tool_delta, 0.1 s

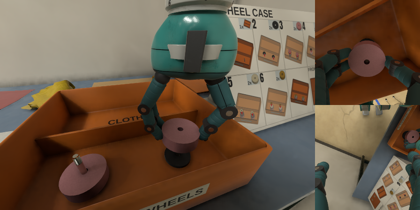R 189 -144 -18, 0 100 0, -71 0 71, 126, tips 0 -75 146, 12 74 147, -12 74 147. L 38 127 143, 0 100 1, 98 0 -19, 50, tips 0 34 145, 12 -33 147, -12 -34 147. Base. Head 45 30. Camera 198, 0 50 87, 100 0 0

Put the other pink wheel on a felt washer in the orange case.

L500500503500500500485t500484496i500512497m500514497
